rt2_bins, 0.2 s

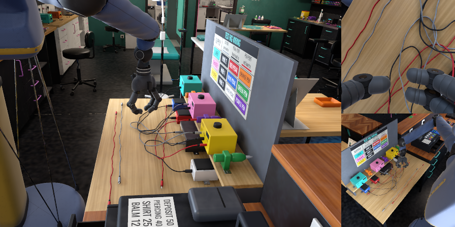R 576 -408 986, 2 0 -100, 94 34 2, 20, tips 0 -22 158, 15 21 160, -15 21 160. Base. Camera 304 -1469 1501, 32 85 -43, 94 -33 5

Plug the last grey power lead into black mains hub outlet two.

0 106 97 128 128 129 108 220 128 128 128 128 128 128 128 128 128 128 128 128
